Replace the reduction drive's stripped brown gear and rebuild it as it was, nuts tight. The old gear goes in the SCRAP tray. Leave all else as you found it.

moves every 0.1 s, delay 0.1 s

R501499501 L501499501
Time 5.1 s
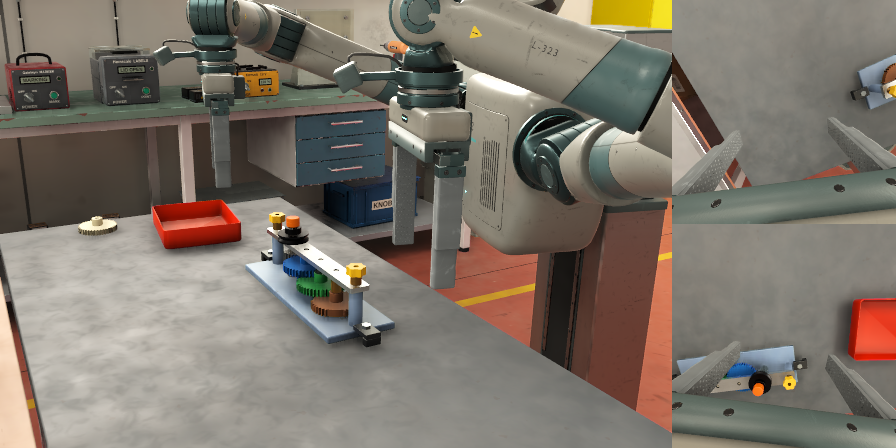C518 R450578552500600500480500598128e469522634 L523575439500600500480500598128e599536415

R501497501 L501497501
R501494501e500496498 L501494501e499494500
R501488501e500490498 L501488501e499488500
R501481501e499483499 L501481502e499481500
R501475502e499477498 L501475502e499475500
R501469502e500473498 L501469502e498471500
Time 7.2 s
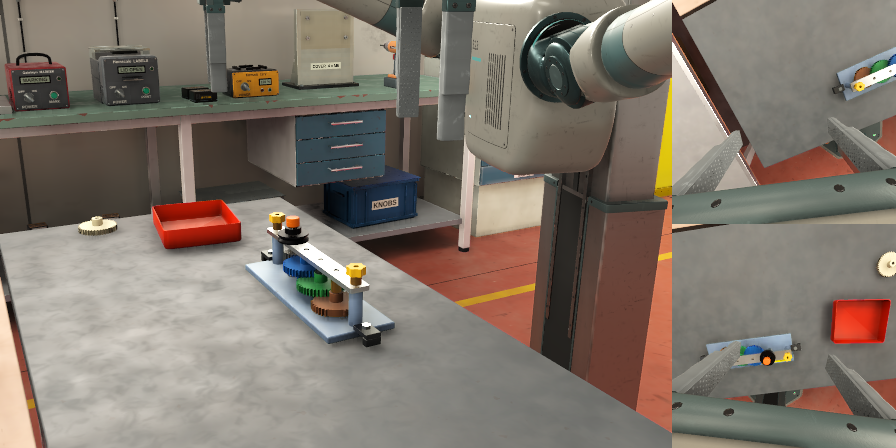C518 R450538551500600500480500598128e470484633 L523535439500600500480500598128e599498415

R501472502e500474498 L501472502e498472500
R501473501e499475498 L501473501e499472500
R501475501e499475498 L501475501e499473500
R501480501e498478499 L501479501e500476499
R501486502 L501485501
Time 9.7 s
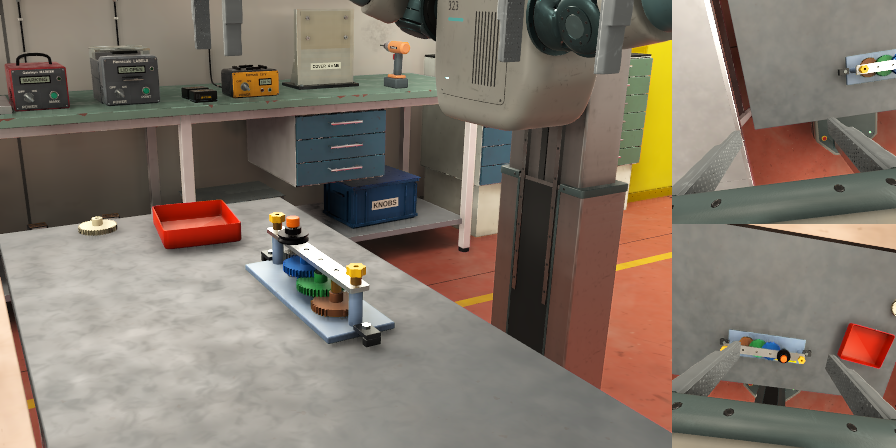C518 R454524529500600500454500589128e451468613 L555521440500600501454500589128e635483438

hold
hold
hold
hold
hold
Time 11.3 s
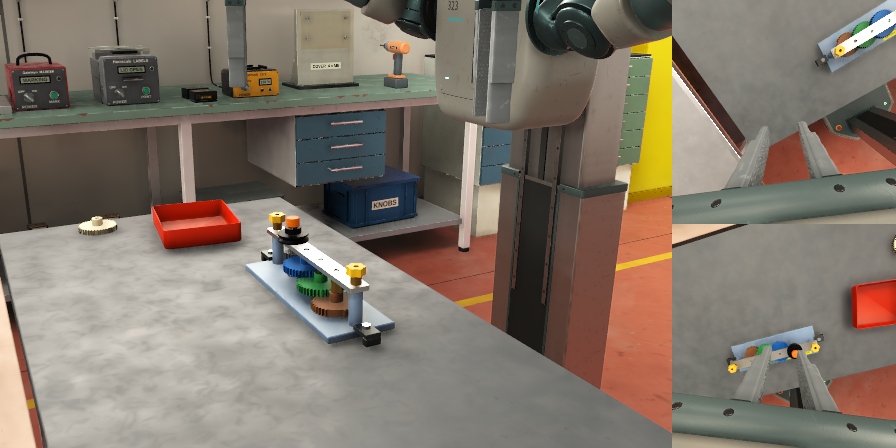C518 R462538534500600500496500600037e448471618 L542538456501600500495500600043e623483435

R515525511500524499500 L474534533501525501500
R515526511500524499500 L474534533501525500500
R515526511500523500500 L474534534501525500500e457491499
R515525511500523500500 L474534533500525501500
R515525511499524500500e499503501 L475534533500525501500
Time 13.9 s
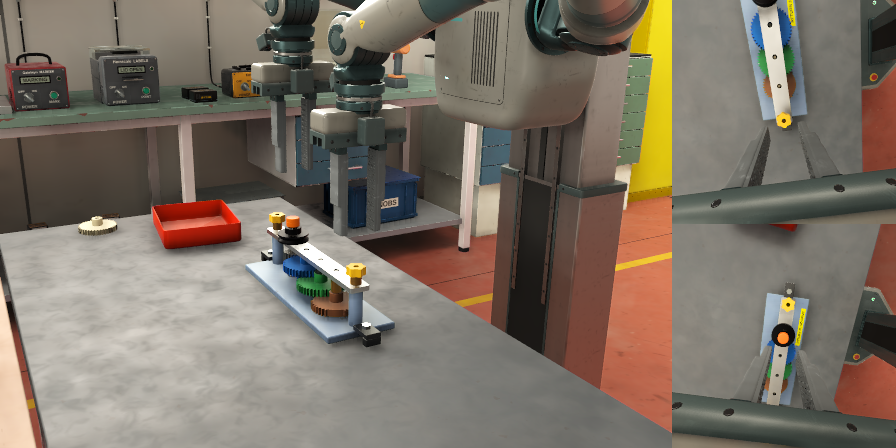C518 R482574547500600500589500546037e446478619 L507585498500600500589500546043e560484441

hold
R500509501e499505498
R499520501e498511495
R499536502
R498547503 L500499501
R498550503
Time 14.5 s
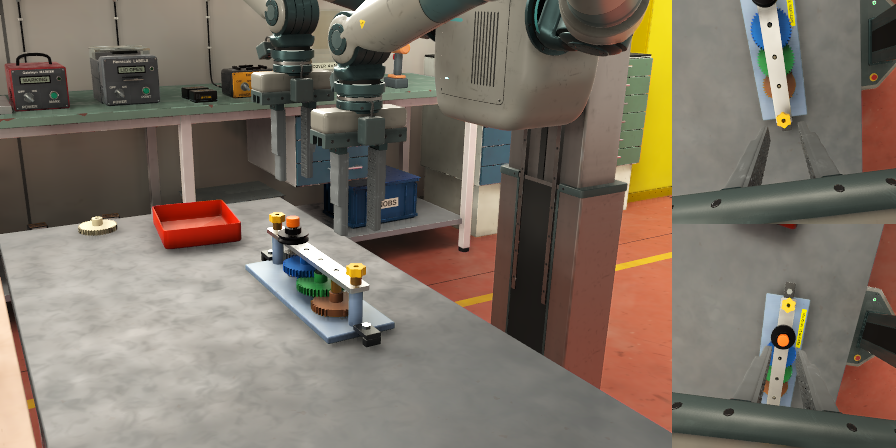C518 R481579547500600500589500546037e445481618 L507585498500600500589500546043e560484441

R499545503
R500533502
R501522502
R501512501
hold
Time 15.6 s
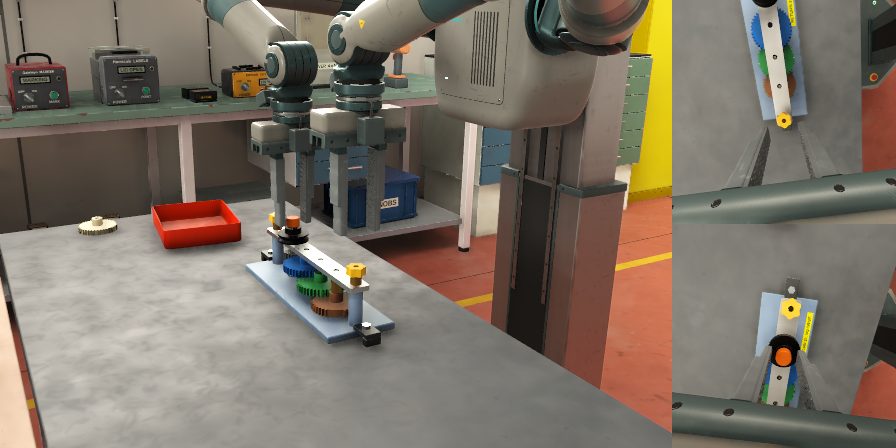C518 R481598548500600500589500546028e443494615 L507585498500600500589500546043e560484441

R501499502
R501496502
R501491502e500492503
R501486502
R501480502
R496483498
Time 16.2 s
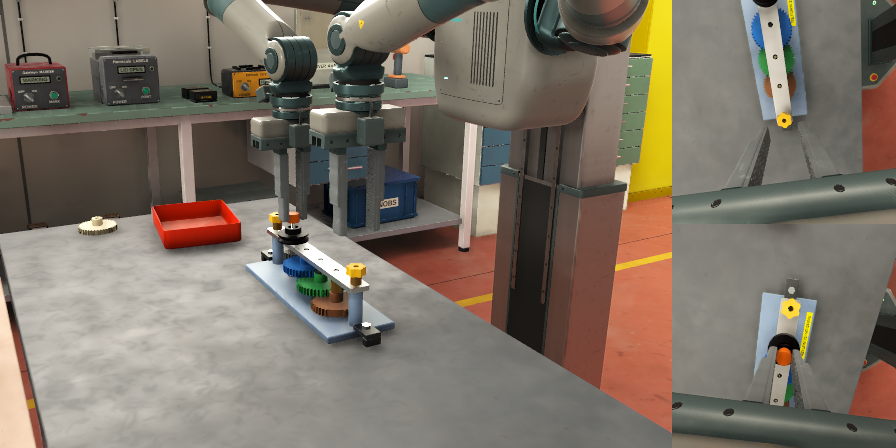C518 R481595548500600500589500546022e443492615 L507585498500600500589500546043e560484441

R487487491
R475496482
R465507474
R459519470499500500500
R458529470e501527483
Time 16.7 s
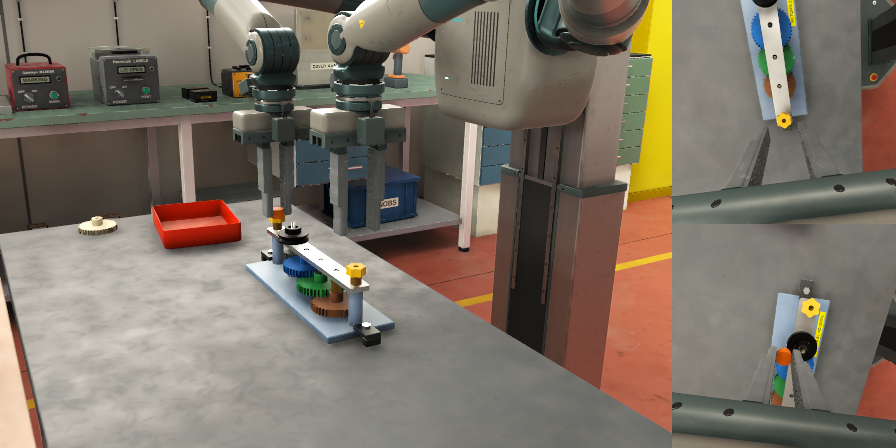C518 R472593542500600501589500546022e444491614 L507585498500600500589500546043e560484441

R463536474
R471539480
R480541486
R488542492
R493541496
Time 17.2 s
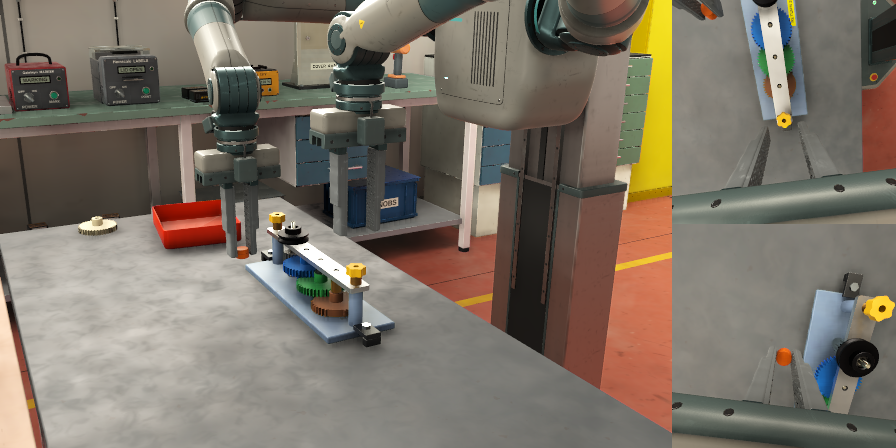C518 R459608532500600500589500546022e444503608 L507585498500600500589500546043e559484441

R497538499
R499532500
R500524501500500500500
R500515501
hold
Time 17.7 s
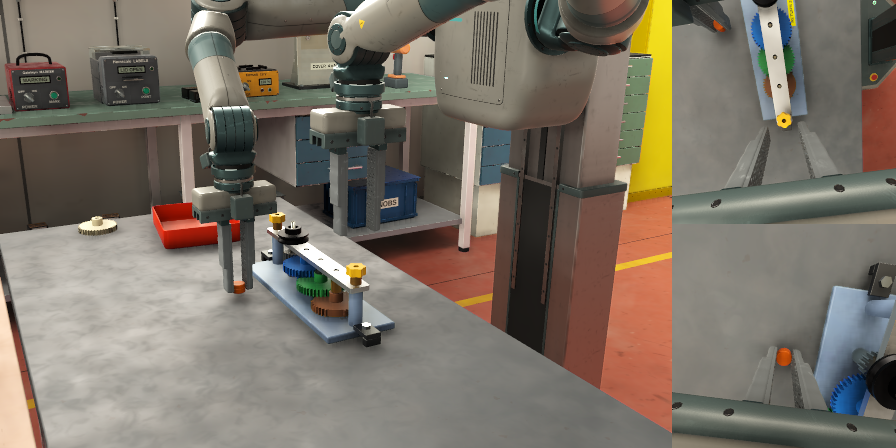C518 R458622531500600500589500546022e445513605 L507585498500600500589500546043e560484441

R501502501
hold
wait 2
R501499501500500500515
hold
hold
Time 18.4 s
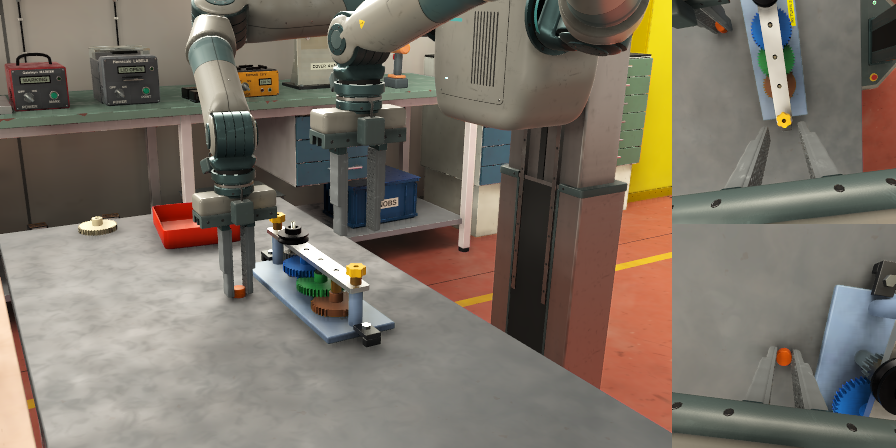C518 R458623531500600500589500546022e445515605 L507585498500600500589500546043e560484441

hold
R500498501
R500491501
R500481501
R500467501
R501456502e498469506
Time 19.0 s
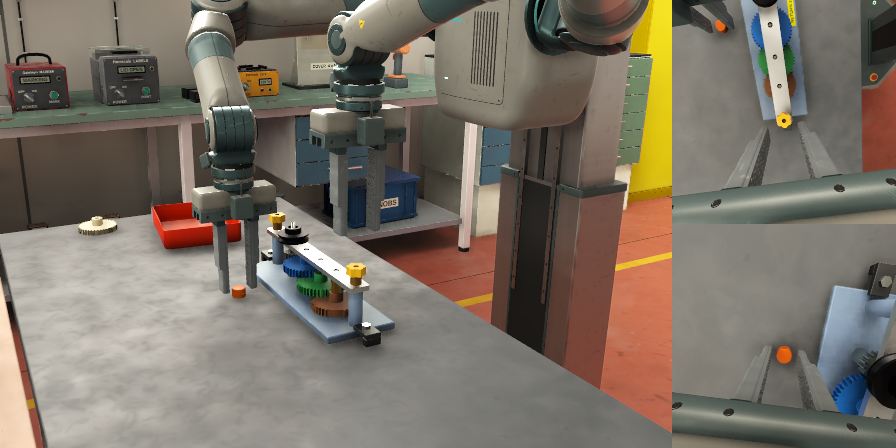C518 R458620531500600500589500546037e445513605 L507585498500600500589500546043e560484441

R503449504
R507446507500500500506
R515448512
R525452519
R536463528
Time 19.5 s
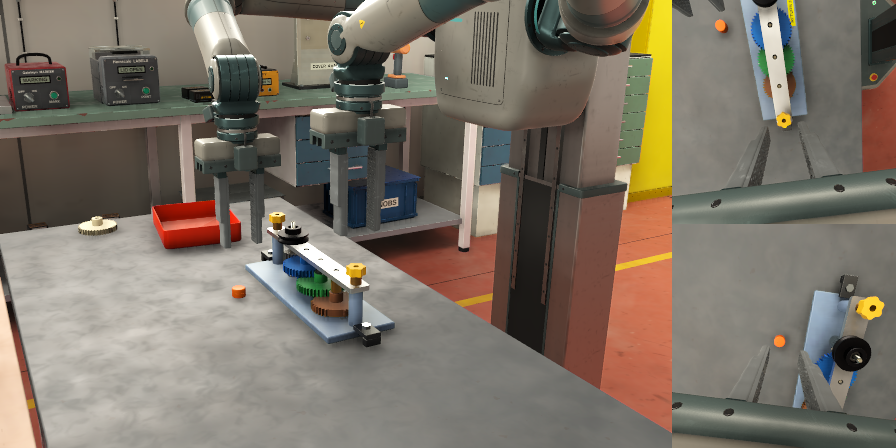C518 R461600533500600499589500546043e444499609 L507585498500600500589500546043e560484441

R544474534
R545490535
R541504532e499496506
R530517523
R519524514
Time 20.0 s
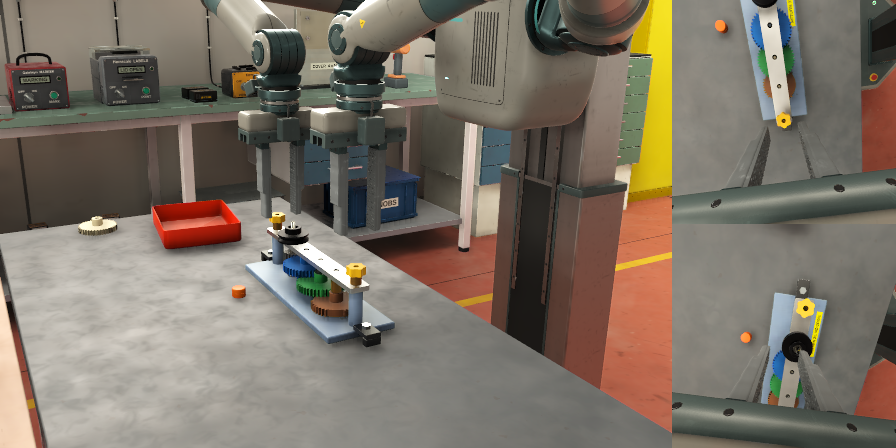C518 R477593546499600499589501546043e443491615 L507585498500600500589500546043e560484441

R510524507
R504519504
hold
R501504502
R501501501
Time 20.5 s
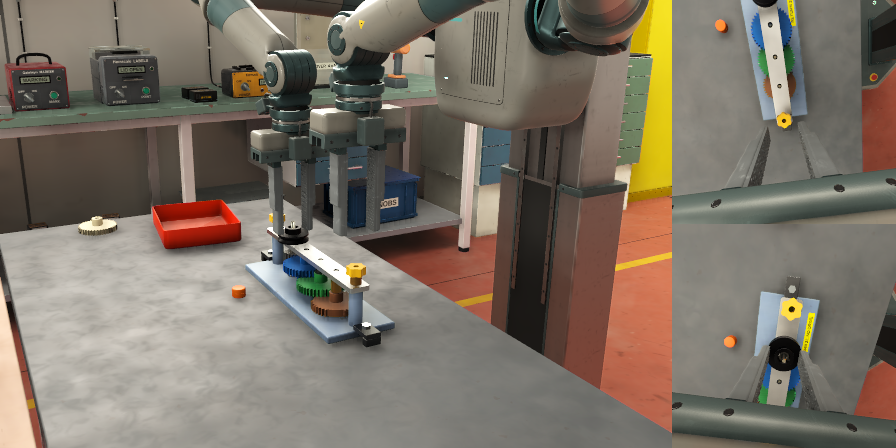C518 R481601548500600500589500546043e443496614 L507585498500600500589500546043e560484441

hold
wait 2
R501499501500500500460
R501499501500500500460
R501499501500500500469
hold
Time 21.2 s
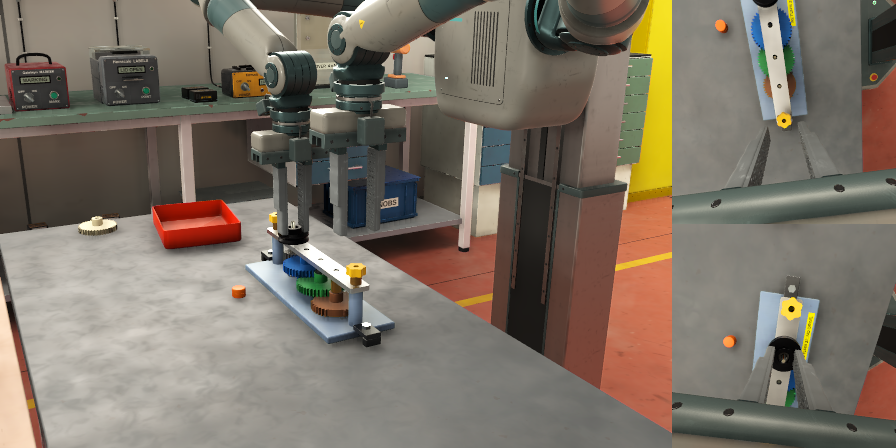C518 R481601548500600500589500546028e443496614 L507585498500600500589500546043e560484441

R500495501
R500487501
R500474501
R500461502
R495458501
R484466499e501479512
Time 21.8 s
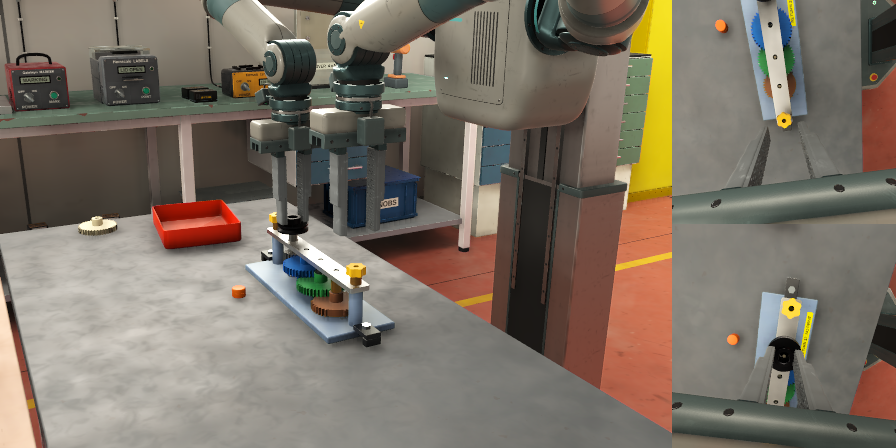C518 R480595548500600500589500546028e443492615 L507585498500600500589500546043e560484441

R470485496e498493513
R459508495e496510509
R453526494e494523507
R450536494e494530504
R450539494e495532501
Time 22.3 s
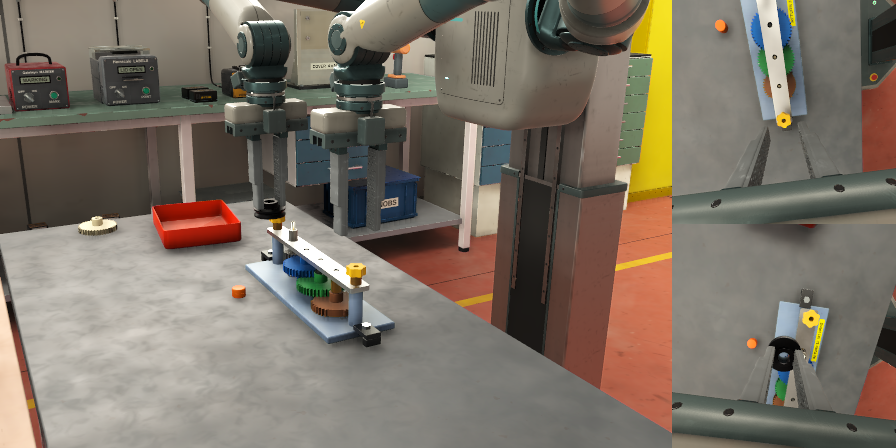C518 R469591546501600500589499546028e442490620 L507585498500600500589500546043e560484441

R450540494e496533500
R456540495e498532495
R466541496 Le498498501
R478539498
R489536499
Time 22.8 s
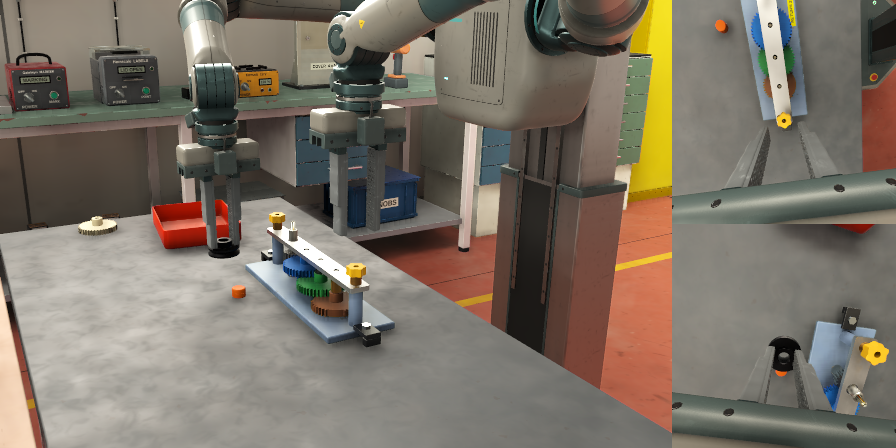C518 R450608543501600500589499546028e441503619 L507585498500600500589500546043e560484441

R496530500
R500522500
R501514500
hold
hold
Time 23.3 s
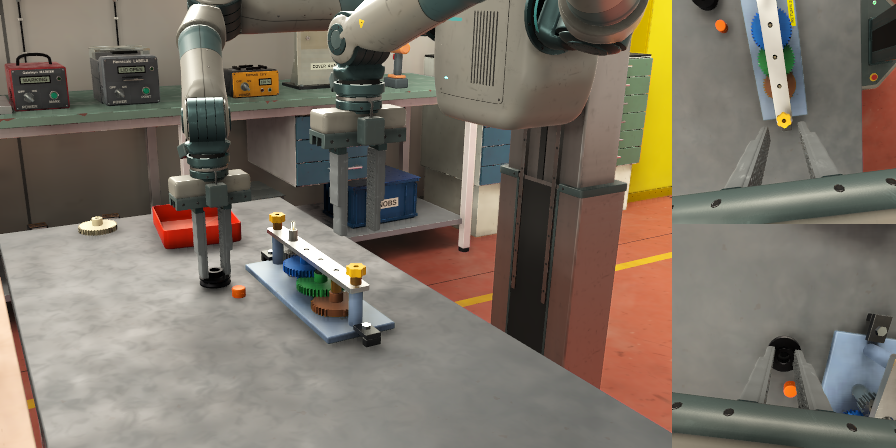C518 R447620543500600500589500546028e441511617 L507585498500600500589500546043e559483441

hold
R500499501500500500515
hold
hold
hold
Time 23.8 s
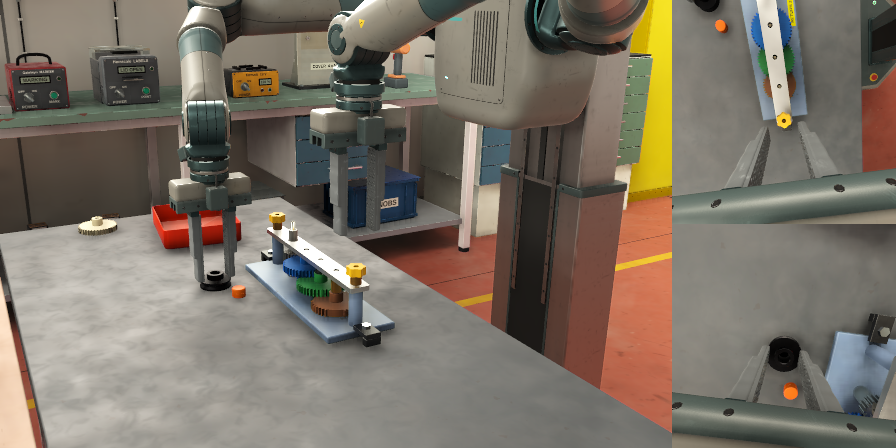C518 R447621542500600500589500546043e441511617 L507585498500600500589500546043e559483441

R501498501499501500500 L501499501500501500500
R502490502499505500500 L501502501500507500500
R502479503500509500500 L501505501500513500500
R506467506500515500500 L501508501500519500500
R511460509500520500500 L501510501500522500500
R516459513500523500500 L500510501500523500500
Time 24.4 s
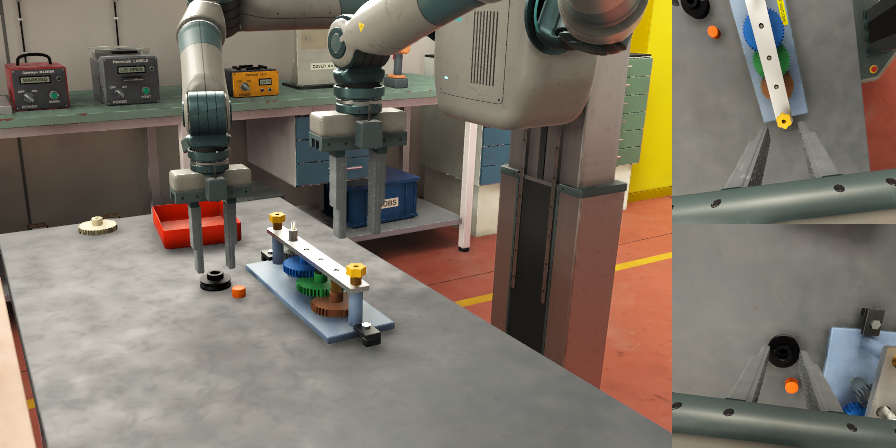C518 R447615543500600500592500538043e441508619 L507586498500600500593500536043e559485441

R521461517500524500500 L500510501500523500500
R526465521500525500500 L500510502500523500500
R530468524500525500500e500474517 L501510501500523500500e495505502
R533470527501525499500e501474516 L501509501500523500500
R535472528501525499500 L501508501499523500500
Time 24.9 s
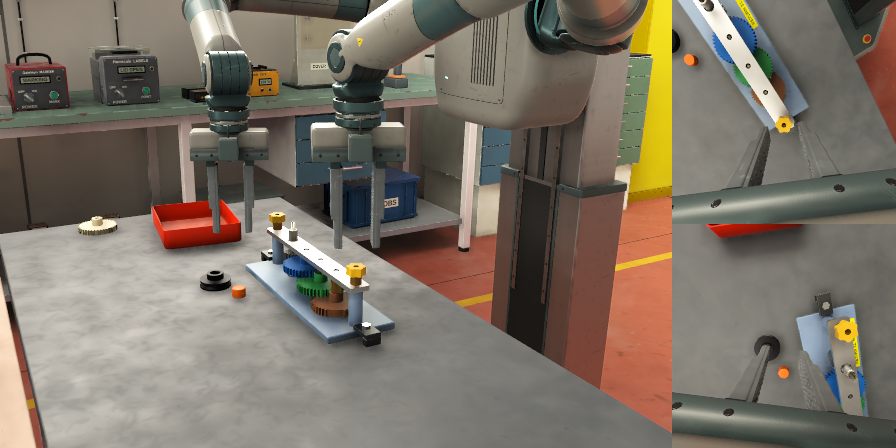C518 R456600550499600499600501505043e440497626 L507591498500600500600500503043e558488440

R533477527501525499500 L500507501500523500500
R531484525500525499500 L500508501500523500500
R526495521500524499500 L500510501500522500500
R521505518500524500500 L501512501500522500500
R516516513501523500500 L501512501500523500500
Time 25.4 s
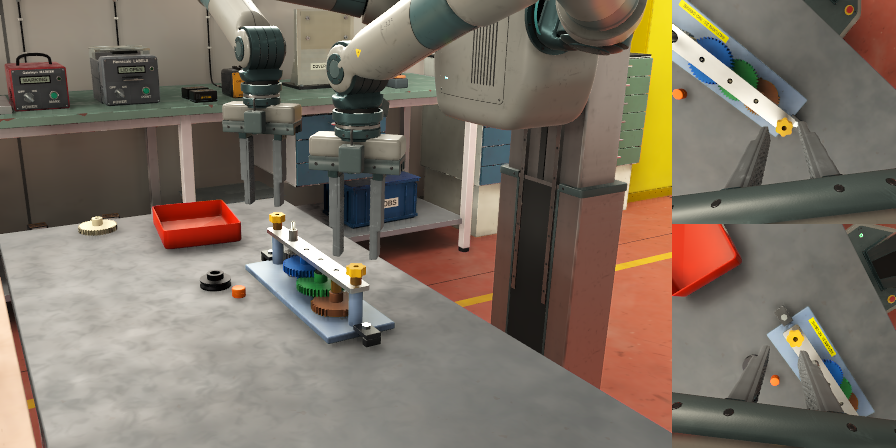C518 R468592560500600499595500470043e441489632 L507595498500600500596500471043e556489441

R511524509500521500500 L501512500500522500500
R506524505500515499500e498516496 L501512500500516500500
R503520502 L501512501
R501511501500503500500 L500508501
hold
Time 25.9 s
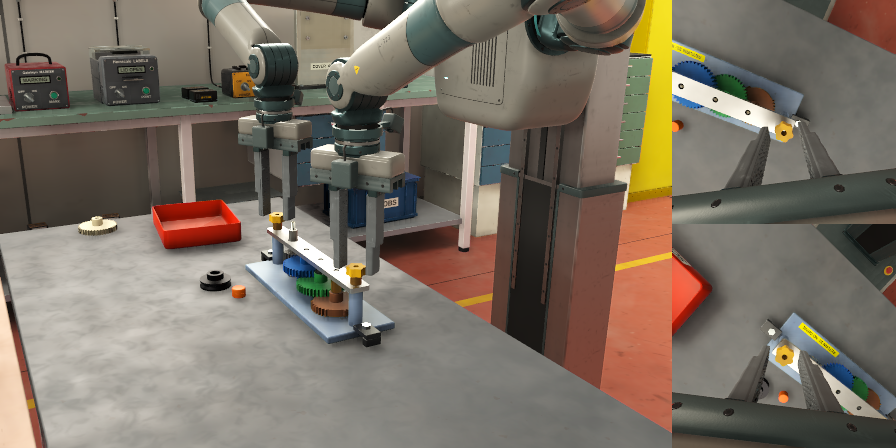C518 R472600563500600500585500447043e440494632 L507600498501600500585500447043e555493441

R501501501
hold
hold
hold
R501500501500500500460 L501499501500501500460
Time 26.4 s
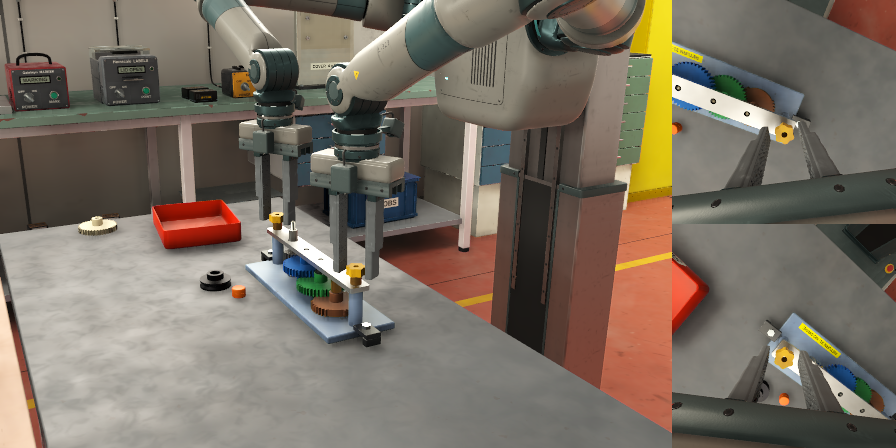C518 R473602563500600500584500446043e440495631 L507601498500600500584500447043e555494441

R501499501500500500460 L501499501500501500460
R501499501500500500466 L501499502500500501472
hold
R500499501500492500500 L501499501500492501500e499499501
R500499501500477500500 L501499501500477501500
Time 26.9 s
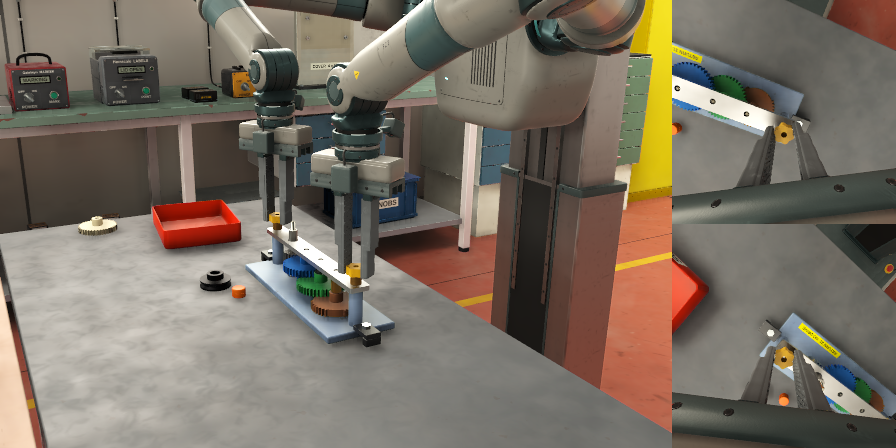C518 R473602563500600500585500447027e440495631 L507601498500600500584500446027e555494441

R501499501500459500500 L501499501500459501500
R501499501500445500500e501496497 L501499501500445501500e502506498
R501499501500436500500 L501499501500436501500
R501499501500432500500 L501499501500432501500
R501499501500430500500e501495496 L501499501500430501500e502508498
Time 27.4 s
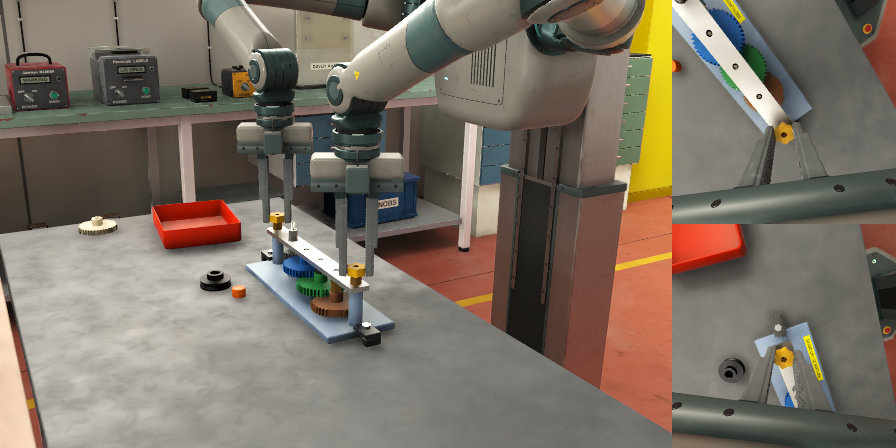C518 R473602563500600500600500509027e440493630 L507601498500600500600500508027e555495440

R501499501500430500500 L501499501500430501500
R501499501500429500500e501494496 L501499501500430501500
R501499501499429500500 L501499501500429501500
R501499501499429500500e501495497 L501499501500429501500e502507500
R501499501499430500500 L501499501500429501500
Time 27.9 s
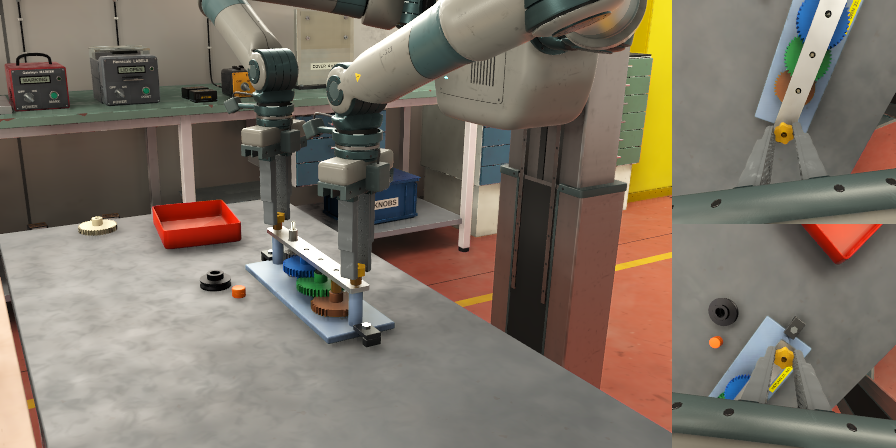C518 R473602563500600500547500588027e440491629 L507601498500600500547500588027e557498439

R501499501499430500500 L501499502500430500500
R501499501499429500500e501496497 L501499502500430500500e501508500
R501499501499429500500 L501499502500430500500
R501499501499429500500 L501499502500429500500
R501499501499430500500e501497498 L501498502500429500500e501508499
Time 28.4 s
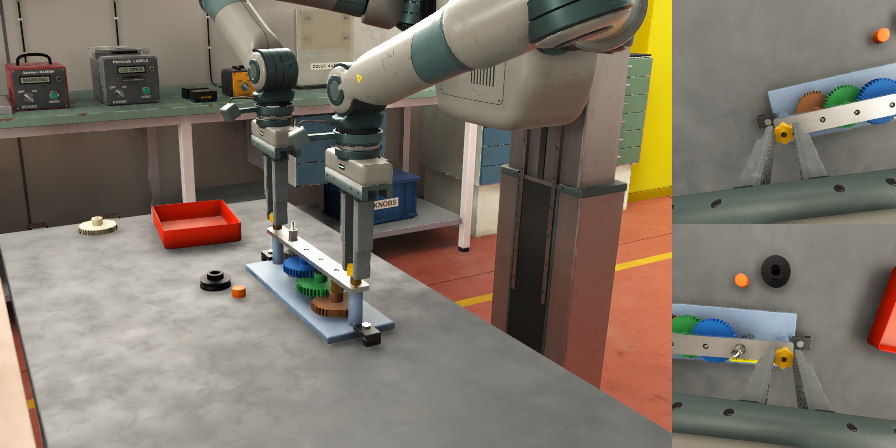C518 R473602563500600500451500587027e441489628 L507601498500600500451500587027e558501438

R501499501499430500500 L501498502500429500500
R501499502499433500500 L501498502500433500500
R501499502499439500500e501497499 L501498502500440500500e500506500
R501499502500453500500 L501498502500454500500
R501499502500472500500 L501498502500472500500
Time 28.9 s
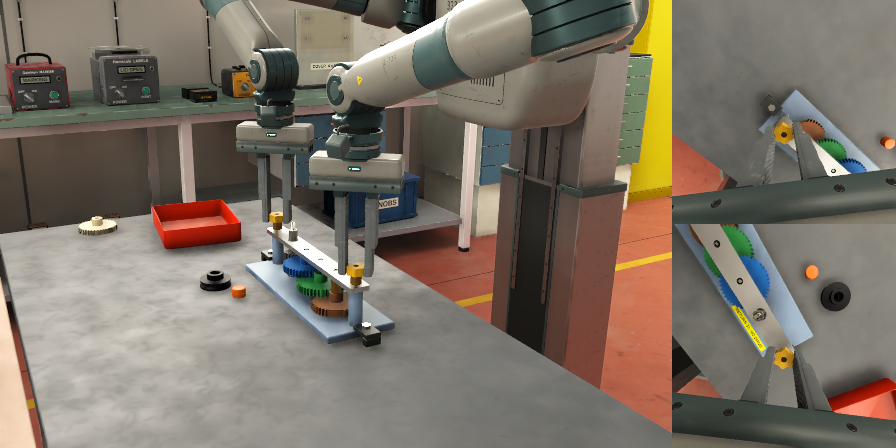C518 R473601563500600500401500512027e442487627 L507601498500600500401500513027e559504438

hold
hold
hold
hold
R501499502500500500510 L501498502500500500510
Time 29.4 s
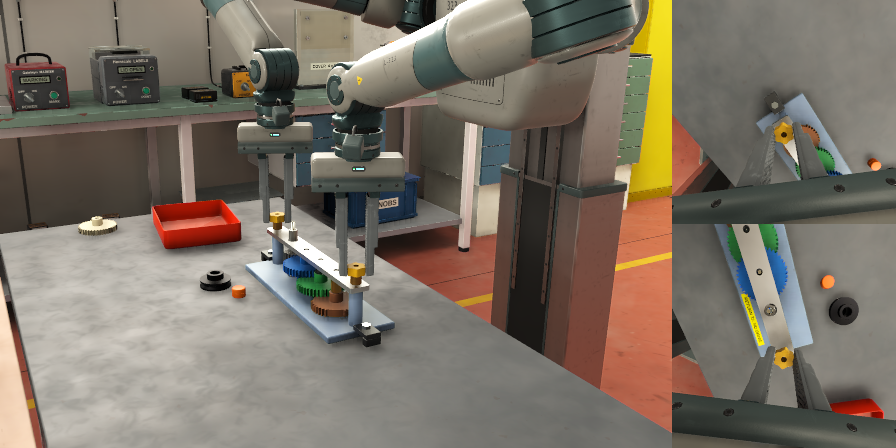C518 R473601563500600500400500495027e442487627 L507601498500600500400500495027e559505438

hold
hold
L500499501
R500499500500503500500 L500500501500503500500
R500499500500518500500 L500500501500518500500
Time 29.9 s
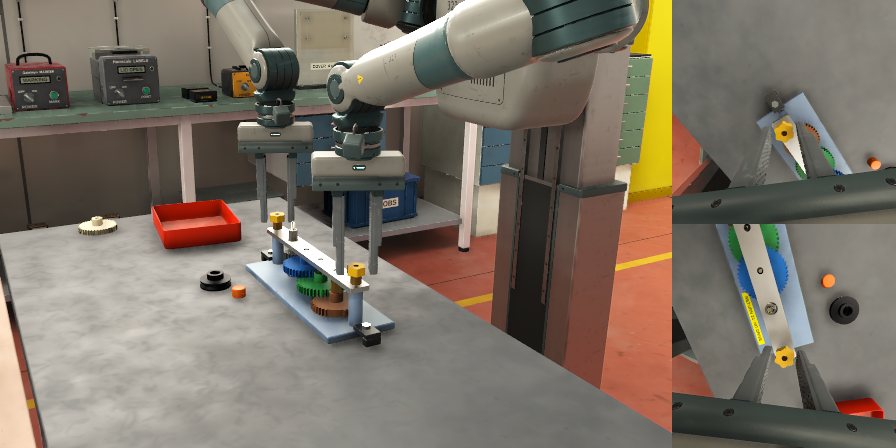C518 R473601563500600500400500495037e442487627 L507601499500600500400500495037e559505438

R501499501500536500500 L501500501500536500500e498497501
R501500501500553500500 L501499500500553500500
R501500501500564500500e499505502 L501499501499564500500e495492501
R500499501500570500500 L500499501499570500500
R500499501500573500500e499504502 L500499501500573500500e495491502
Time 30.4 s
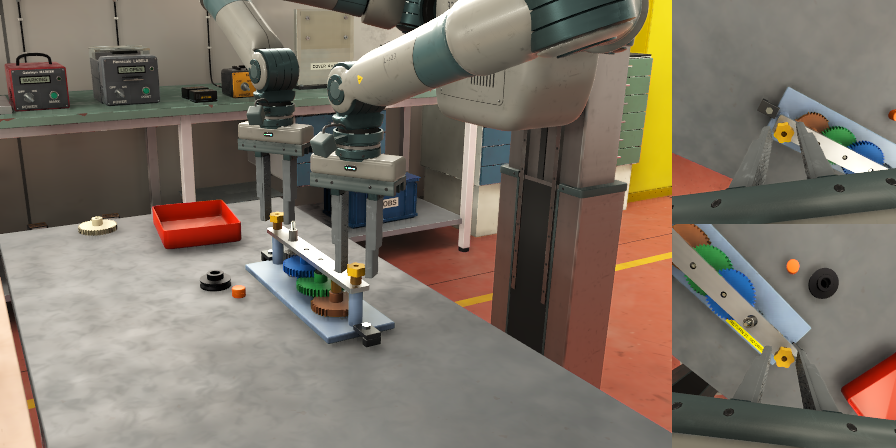C518 R473601563500600500415500552037e441488627 L507601498500600500415500553037e558503438

R501499501500574500500 L500499501500574500500
R501500501499574500500 L501499500500574500500
R501500501499574500500e498506503 L501499501499573500500e495492504
R501500501500574500500 L501499501499573500500
R500499501500573500500 L501499501499574500500
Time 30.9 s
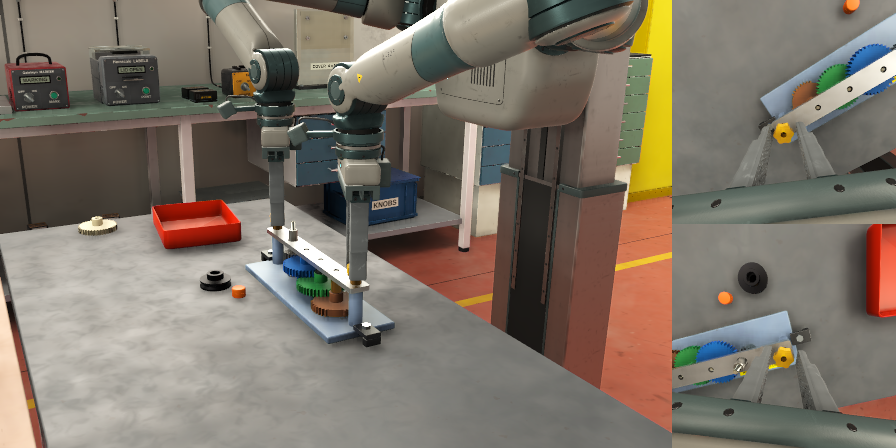C518 R473602563500600500503500600037e441490629 L507601498499600500503500600037e557500439

R500499501500573500500e499506502 L501499501499574499500e494492503
R501499501500574500500 L500499501500574499500
R501499501500574500500e499505502 L500499501500574499500e495491503
R501500501500574500500 L501499501500574500500
R501499501500574500500e499506503 L501499500500573500500e496491503
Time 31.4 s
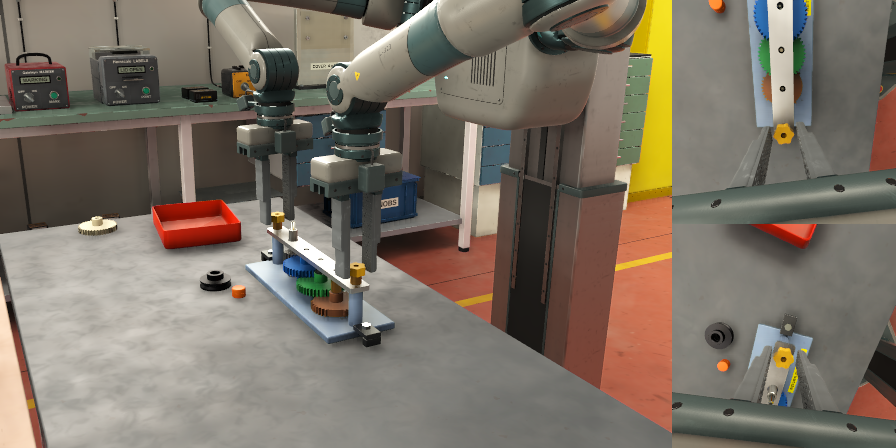C518 R473601563500600500588500548037e440492629 L507601498500600500588500547037e556497440

R501499501499574500500 L501499500500573500500
R501499500499573500500e499506503 L500499500499573500500
R500499501500573500500 L501499501499574500500
R500500501500574500500 L501499501500574500500e495493504
R501499501500574500500 L500499501500574500500
